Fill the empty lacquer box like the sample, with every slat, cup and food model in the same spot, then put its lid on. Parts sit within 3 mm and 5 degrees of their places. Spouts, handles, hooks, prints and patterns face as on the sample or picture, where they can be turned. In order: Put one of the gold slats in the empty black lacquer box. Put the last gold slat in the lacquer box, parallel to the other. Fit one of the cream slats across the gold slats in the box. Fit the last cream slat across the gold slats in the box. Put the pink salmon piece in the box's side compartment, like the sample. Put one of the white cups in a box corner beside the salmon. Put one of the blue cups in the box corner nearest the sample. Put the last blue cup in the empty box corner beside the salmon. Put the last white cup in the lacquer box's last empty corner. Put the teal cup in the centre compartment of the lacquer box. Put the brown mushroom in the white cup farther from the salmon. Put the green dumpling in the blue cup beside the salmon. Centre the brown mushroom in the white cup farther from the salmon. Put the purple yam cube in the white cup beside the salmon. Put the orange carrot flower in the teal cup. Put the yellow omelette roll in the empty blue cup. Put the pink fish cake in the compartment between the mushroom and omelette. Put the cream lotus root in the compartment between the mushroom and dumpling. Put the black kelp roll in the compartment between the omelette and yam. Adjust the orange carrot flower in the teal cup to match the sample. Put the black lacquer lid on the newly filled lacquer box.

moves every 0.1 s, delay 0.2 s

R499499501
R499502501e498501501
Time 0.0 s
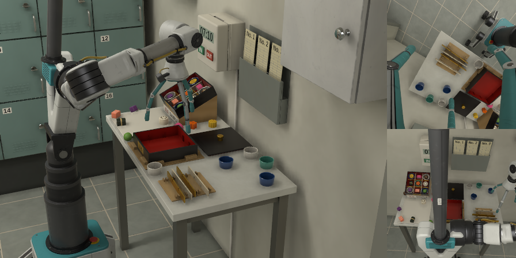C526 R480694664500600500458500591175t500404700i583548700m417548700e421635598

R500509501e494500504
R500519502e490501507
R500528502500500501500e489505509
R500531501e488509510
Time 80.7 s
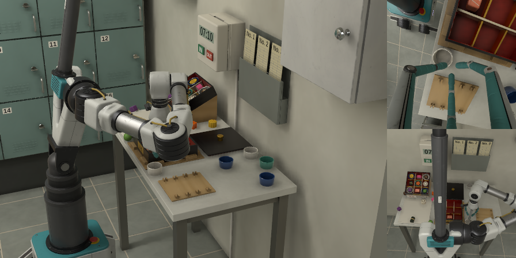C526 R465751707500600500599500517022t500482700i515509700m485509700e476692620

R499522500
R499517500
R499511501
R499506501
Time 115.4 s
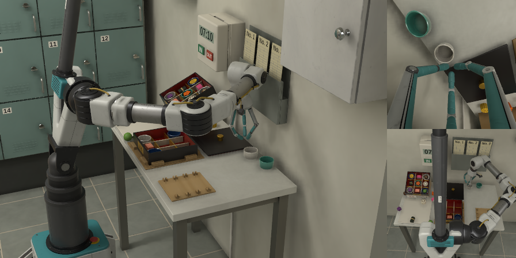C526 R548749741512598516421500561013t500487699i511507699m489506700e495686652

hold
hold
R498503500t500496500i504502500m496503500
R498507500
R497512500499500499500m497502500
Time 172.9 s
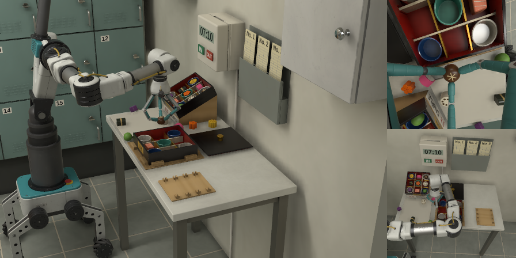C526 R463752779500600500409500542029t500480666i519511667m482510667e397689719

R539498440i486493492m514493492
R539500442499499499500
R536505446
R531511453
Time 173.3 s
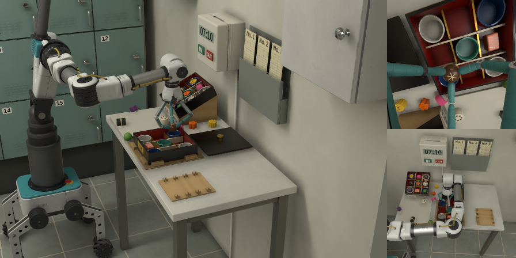C526 R478752757500600500409500541028t500481666i519511667m482511667e397689719

R521515468
R511516482
R503511493
R500505499
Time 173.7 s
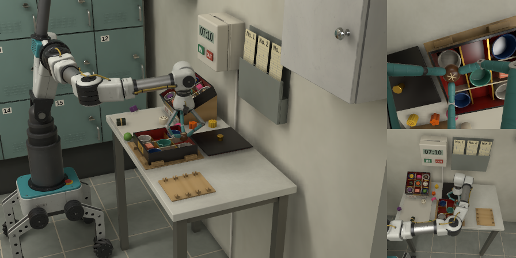C526 R487755744500600500408500540028t500481666i519511667m482511667e400689720

hold
hold
hold
R499503500500500501500
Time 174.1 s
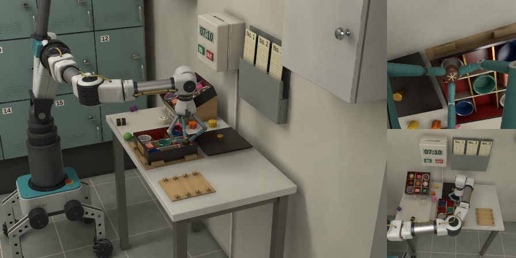C526 R488758742501600500408501540028t500481666i519511667m482511667e400689720

R499507500500500502500
R499510500500500503500
R499510501t500507498i485493492
R498508501
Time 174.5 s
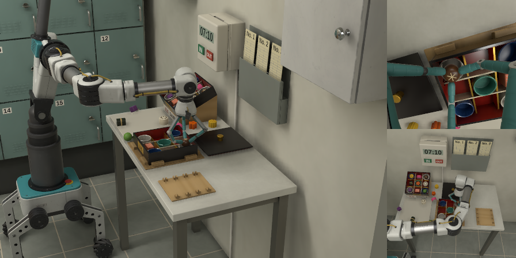C526 R488760742499600500408499540028t500481666i519511667m482511667e401689721

R498506500
R498504500
hold
hold
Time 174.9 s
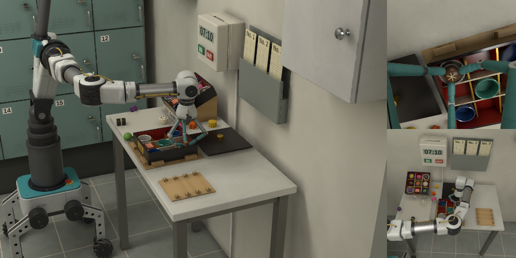C526 R488763742498600500408498540029t500480666i519511667m482510667e402690721

Rm515494492
hold
hold
Rt500504498i492497496m508497496
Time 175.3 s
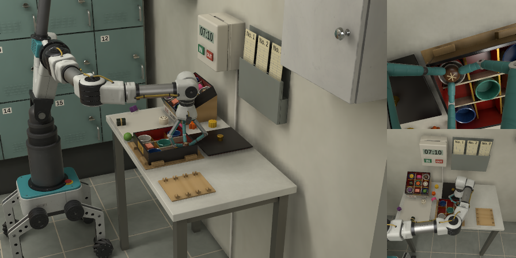C526 R488764741498600500408498540029t500481666i519511667m482511667e401690721

Rt500499500i499500500m500499500
Ri501500500m499500500
Rt500498500i502501500m498501500
Rt500498500
Ri501500500
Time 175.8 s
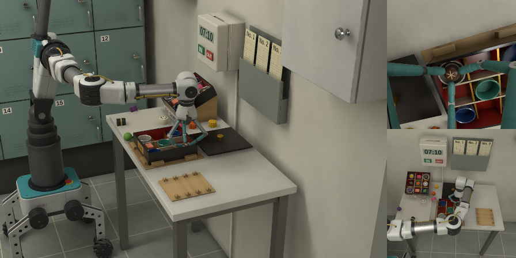C526 R488764741498600500408498540031t500479667i520511667m481511667e401690721

Rt500498500
Rt500499501
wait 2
R498498501500501501500t500505500i495498500m504497500
R496498501t500510500i490495500m509495500
Rt500502499i498499499m502499499
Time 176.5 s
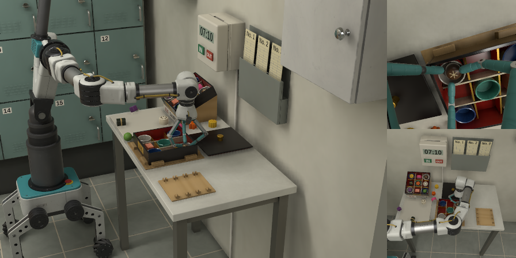C526 R488764741498600500408498540034t500477668i521512667m480512667e402690721

Rt500503499i497498499m503498499
R498500500t500504500i497498500m503498500
R499501501t500504501i497498501m503498501
Rt500503501i497498501m503498501
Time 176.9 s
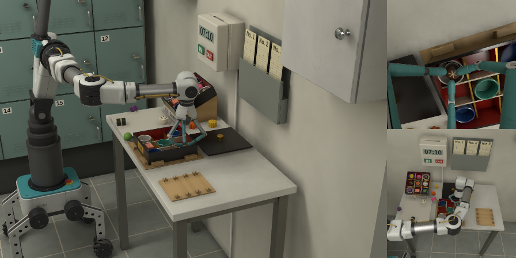C526 R487764742497600500409497541020t500484667i514508666m486508666e401690721

Rt500502499i497498499m503499499
R499499500t500503499m503499499
R500499500i498499499m502499499
R501499500t500502499
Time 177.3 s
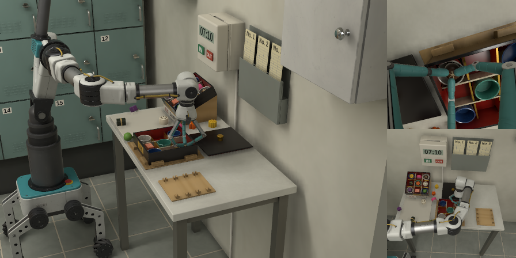C526 R487764742497600500409497541011t500488667i510506667m489506667e402690721

R501498500t500501500m501499500
hold
R500498500t500498502i502501502m498501502
Rt500498501
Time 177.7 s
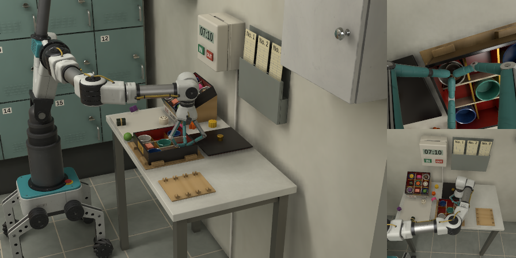C526 R488764741497600500409497541006t500491666i509505666m492505666e402690722

hold
Rt500499500
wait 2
R498495501
R497490501m498501501
R494481502501501500500m499501501
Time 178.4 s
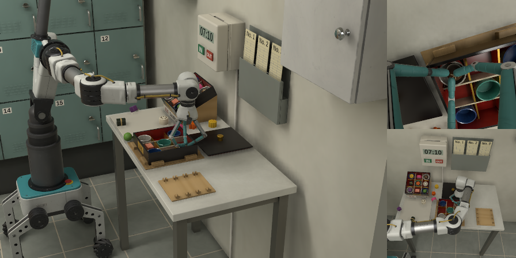C526 R488764741497600500409497541010t500488668i510506667m490506667e402690722

R487475505501503500500
R473472511504512501500m501500500
R459474516506522503500
R448478520509531506500
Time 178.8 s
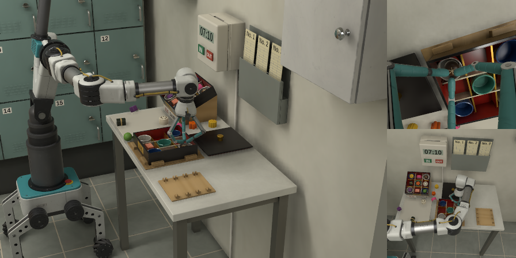C526 R486759742497600501410497543011t500488668i510506668m489507668e401689721

R442483522510536508500
R439488523511539510500
R438490524511539511500e457509484
R438492524511539513500
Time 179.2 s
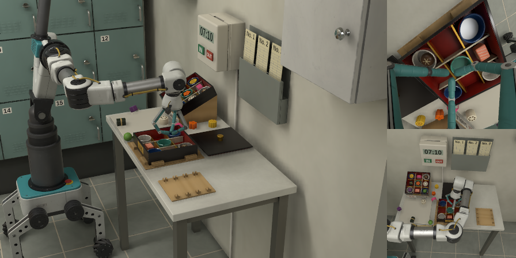C526 R470752749493599511429488569011t500488668i510506668m490506668e391690716

R438492524510539514500
R438494525510538516500
R438495525509537517500e454508492
R441499525508533516500e454509494
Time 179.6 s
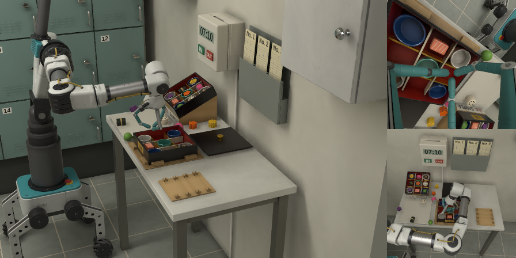C526 R451750757489596526466472590011t500488668i510506668m490506668e376693711

R446503525506528515500
R460508521505519511500
R474511516
R487509510
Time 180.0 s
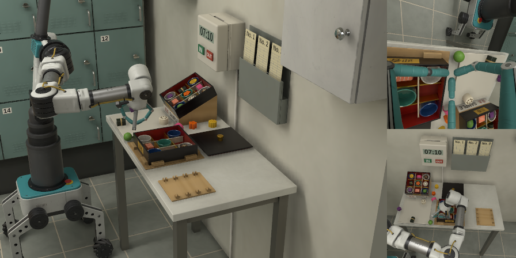C526 R431750767485591539508461592011t500488668i510506668m490506668e358695709

hold
hold
hold
hold
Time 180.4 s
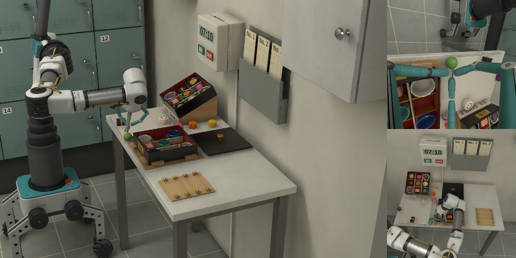C526 R428753770484590541512460591011t500488668i510506668m490506668e356696709

R499501501t500495500i505503500m495502500
R499502502t500489500i509505500m490505500
R498504503t500486500i512507500m488507500
R498505504
R498505504
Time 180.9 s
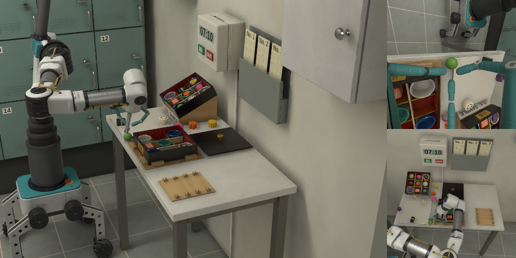C526 R428754770484590541512460591032t500477668i519511668m481511668e355695709

R498505504499500500500
R498505504
R498505504
R498506504
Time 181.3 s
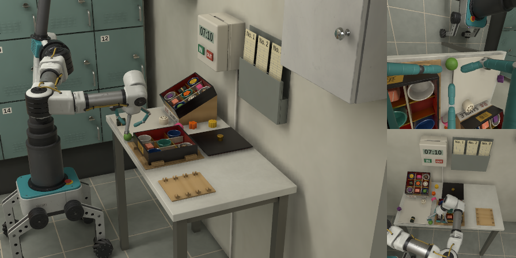C526 R428756771484590541512461591041t500473668i524514668m477514668e356695709

R498506504
R498506504
R498505504e501503500
R498505504e501503500
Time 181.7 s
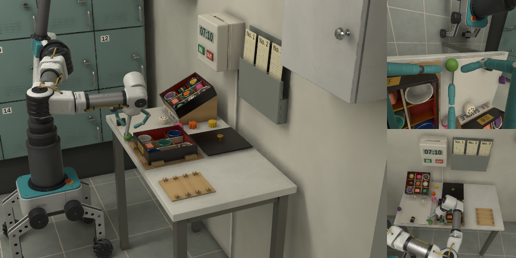C526 R427758772484590541512461591041t500473668i524514668m477514668e356695709

R498505504499500499500e500503500
R498505504
R498505504
R498505504
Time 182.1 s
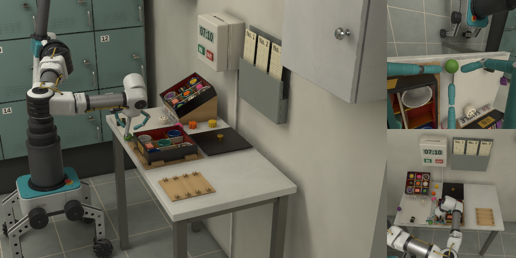C526 R427760773484590540512461591041t500473668i524514668m477514668e356696709

R498505504
R498505504
R498505504
R498506504
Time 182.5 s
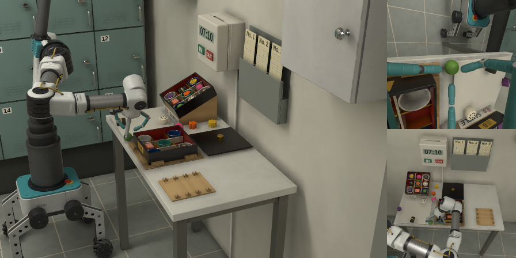C526 R427762774484590540512462592041t500473668i524514668m477514668e356696709

R497506504
R497505504
R498505504
R498505503
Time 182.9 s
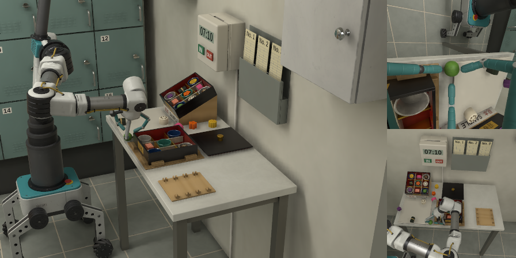C526 R426764775484590540512462592041t500473668i524514668m477514668e356696709

R498506503
R497506503
R498505504
R498506504
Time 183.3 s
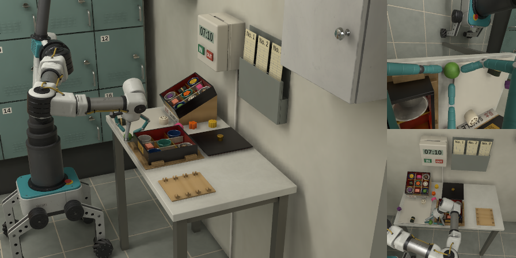C526 R426767776484590540512462592041t500473668i524514668m477514668e357695709

R498506504
R498505503
hold
hold
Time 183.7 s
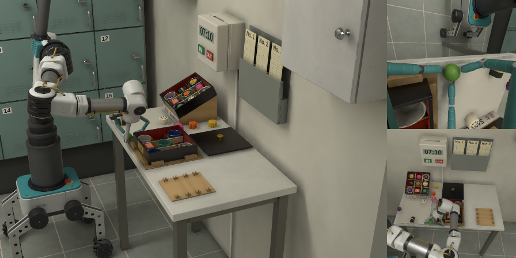C526 R426769777484590540512462592041t500473668i524514668m477514668e357695709

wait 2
Rt500505500i495497500m505497500
hold
Rt500505500i495497500m505497500
Rt500500499i500500499m501499499
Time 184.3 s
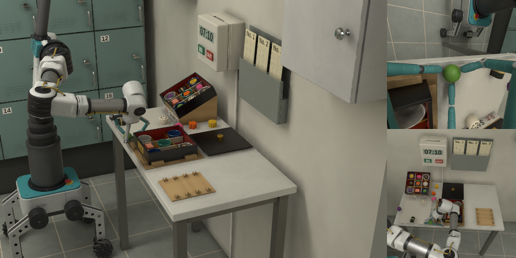C526 R426769777484590540512462592039t500474668i522513668m478513668e357695709

Rt500505497i494497496m505497496
Rt500509495i489494494m510494494
hold
hold
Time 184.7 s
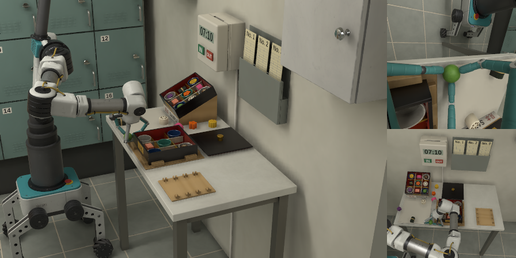C526 R426769777484590540512462592032t500477667i520511667m481511667e357695709

hold
hold
R499497500
R499494499e499504500
R500488496
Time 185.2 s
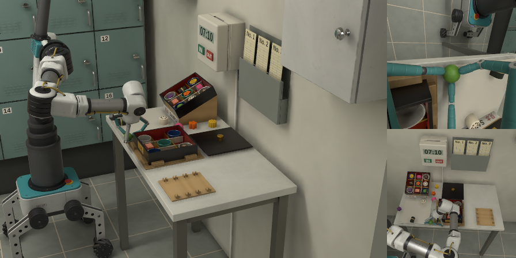C526 R426769777484590540512462592029t500479666i519511667m482511667e357695709

R502481494499501500500
R503467491497502500500
R505454488494504499500e502497500
R512450479491506499500e507497500
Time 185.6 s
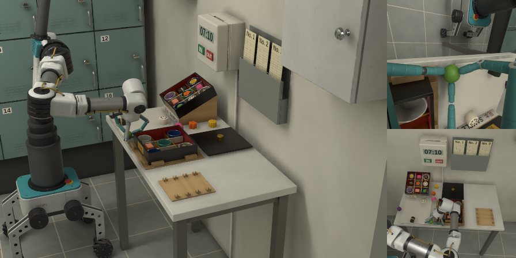C526 R427764775485591539512462592029t500479666i519511667m482510667e356696709

R520455468487508498500e514496501
R529468457485510498500i489493494m511495495e518494501
R535480449484511498500t500506498i491494495m509496496e519494501
R538489444484511497500e520494502
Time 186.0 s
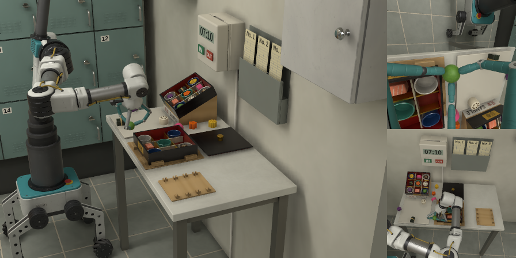C526 R431752768488594531518471594029t500479666i519511667m482510667e358695709

R540495442484511496500e519494502
R541499442484511496500t500508496i489493494m510495495e518494502
R540503444485511495500t500509496i488493494m512494495e517495502
R535511448486510495500t500510496i486492493m513493494e515496502
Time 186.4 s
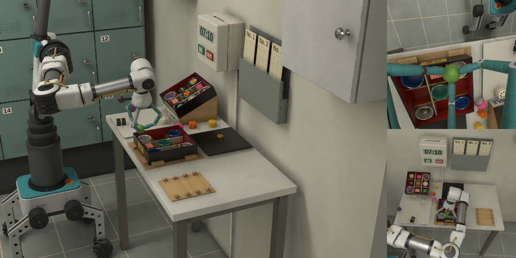C526 R444749749494599516529487595029t500479666i519511667m482511667e364693709

R530518456489508496500e513497502
R520522470492505497500t500509496i486492492m513493493e507499501
R510521484
R504514494t500505498i490494495m509495496
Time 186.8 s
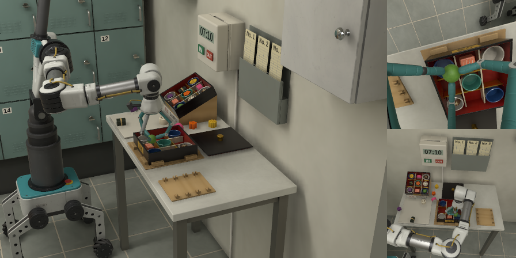C526 R456753732499600503538498592029t500480666i519511667m483511667e369691710

hold
Rm509495495
hold
hold
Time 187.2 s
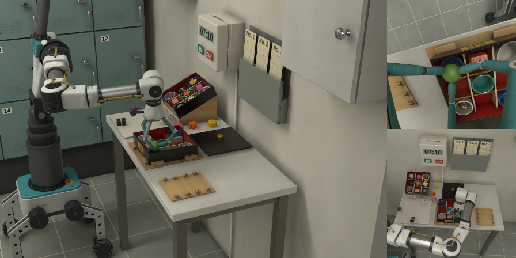C526 R458758729500600500540500592029t500479666i519511667m483511667e370691710

R498503501
R497507502
R497511502500500499500
R498513502
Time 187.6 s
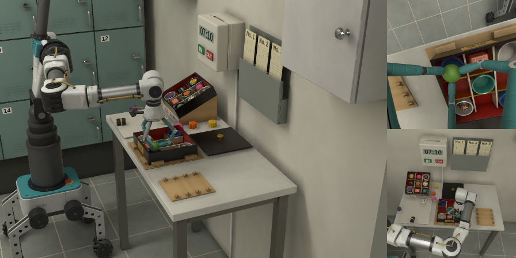C526 R458759729500600500539500592029t500479666i519511667m483511667e370691710

R498511501
R499508501
R499504501
hold
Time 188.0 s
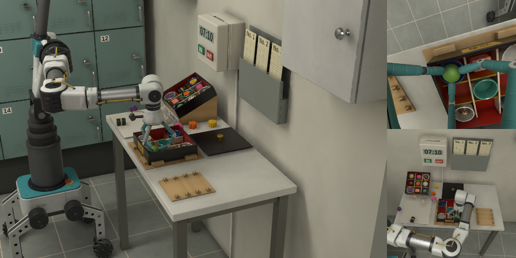C526 R457763729501600500540500592029t500479666i519511667m483511667e369691710

hold
hold
hold
Rt500503499i494497498m505498498
Rt500501500i499500500m501500500
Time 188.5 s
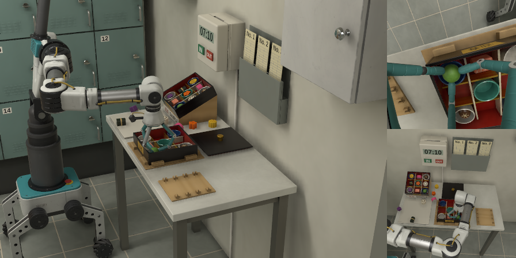C526 R457764729501600500540500592029t500479666i519511667m483511667e369691710

Rt500499500i501500500m499500500
Rt500498500i502501500m498501500
hold
Rm498501500
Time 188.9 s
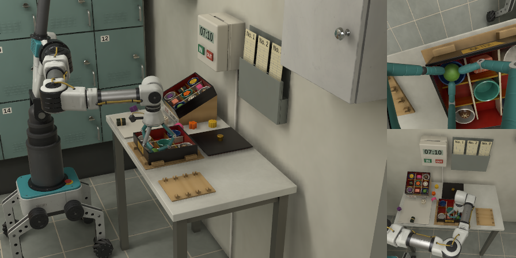C526 R457764729501600500540500592031t500478667i520511667m482511667e369691710

hold
Rt500500501
hold
Rt500505501i495497500m505497500
R498498503t500510500i490495500m510494500
R498498504500500501500t500502499i498499499m502498499
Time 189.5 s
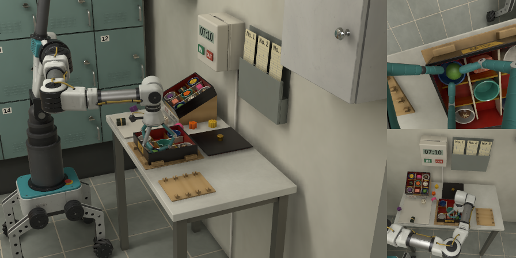C526 R457764729501600500540500592034t500477668i521512668m480512667e369691710

Rt500503498i497498498m503498498
R499499502t500503499i497498499m503498499
hold
Rt500502501i498499501m502499501
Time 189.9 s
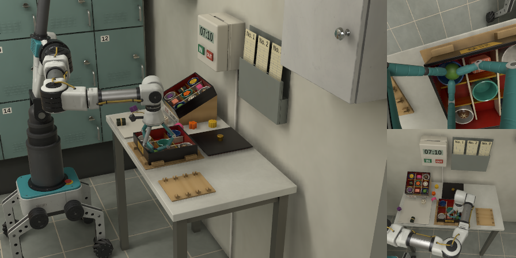C526 R457764730500600500539500592017t500485666i513508666m487507666e369691710

hold
R499499500t500502499i498499499m502499499
R499499499t500502499
R499499498i498499499
R498499497t500501500m501499500
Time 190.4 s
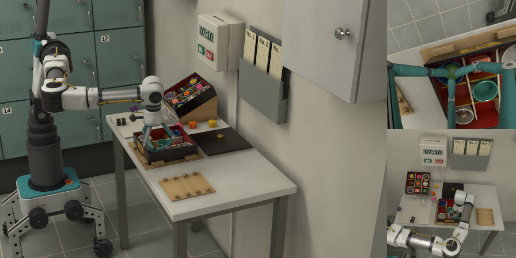C526 R457764730500600500539500592010t500488666i510506666m491506666e369691710

Ri499499500
Rt500499501i501501502m498501502
hold
R499499500t500499501i501501503m497502503
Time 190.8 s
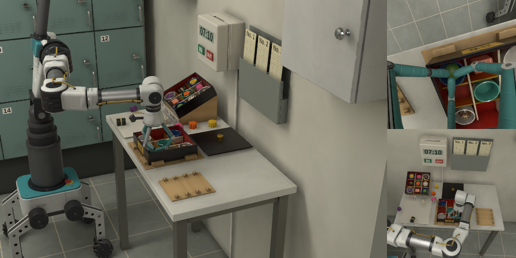C526 R457764729500600500540500592008t500489666i509505666m492505666e369691710

hold
Ri501500502
hold
Rm498501502
Ri501500502
R499498500
R499494500
R499488500i502501501
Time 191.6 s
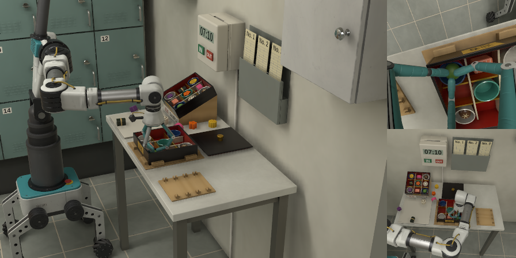C526 R457764729500600500540500592011t500488667i510506667m489507668e369691710

R499480501m501499499
R499469502i500500499e504500501
R499456502e505501501
R499448503i499499499e509500502
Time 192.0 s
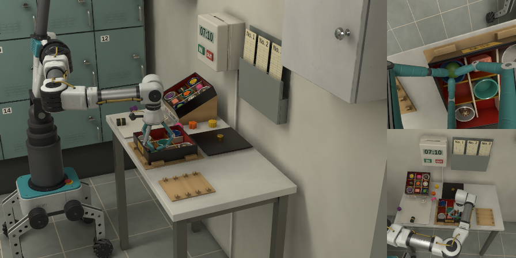C526 R457760729500600500540500592013t500488667i512507669m489506668e369691710

R498444503e510500502
R498452502
R498465502
R499479501
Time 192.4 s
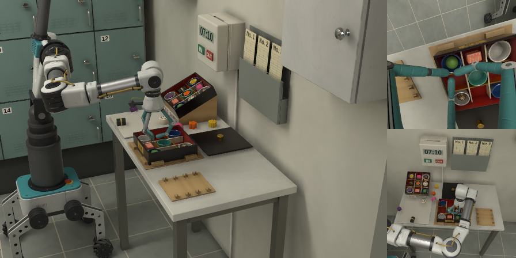C526 R457747729500600500539500592012t500488667i511506668m489506668e371691710

R498489501500500500500
hold
hold
hold
